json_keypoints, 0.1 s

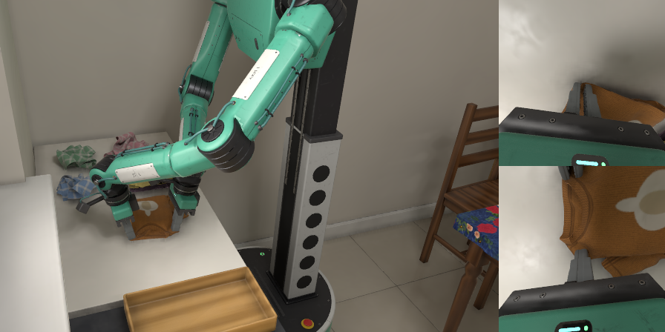R 398 169 797, 21 -1 -98, 0 -100 1, 0. L 525 162 796, -21 1 -98, 0 -100 -1, 7. Base. Camera 680 1265 1633, -36 -79 -49, -92 38 7
{"right": {"points": [372.0, 170.0, 913.8, 397.6, 179.2, 796.5, 397.7, 159.2, 796.6]}, "left": {"points": [550.3, 161.7, 913.0, 524.8, 148.9, 795.6, 524.8, 176.0, 795.8]}, "base": [0.0, 0.0, 0.000]}

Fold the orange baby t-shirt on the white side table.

{"right": {"points": [372.6, 169.1, 910.0, 398.0, 178.6, 792.7, 398.0, 157.6, 792.9]}, "left": {"points": [549.5, 162.4, 909.0, 523.8, 149.7, 791.6, 523.8, 177.7, 791.9]}, "base": [0.0, -0.1, 0.000]}
